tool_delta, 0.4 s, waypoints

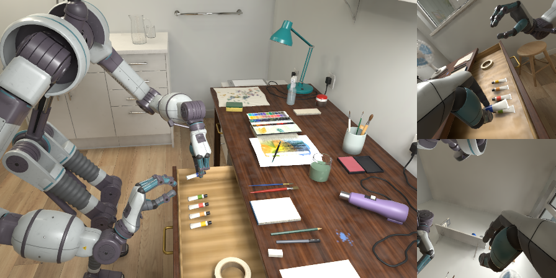R -125 630 750, 86 -2 50, -1 -100 -1, 28, tips 22 33 153, 30 82 155, 6 82 154. L -36 750 995, 0 100 -7, -41 7 91, 2, tips 21 -42 154, 24 -74 155, 9 -54 81. Camera 863, 0 51 86, 100 0 0

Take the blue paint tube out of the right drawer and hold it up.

R502500503500500500499t500499500i500500500m500501500 L506488463503499462498t502488496i502513496m500499498
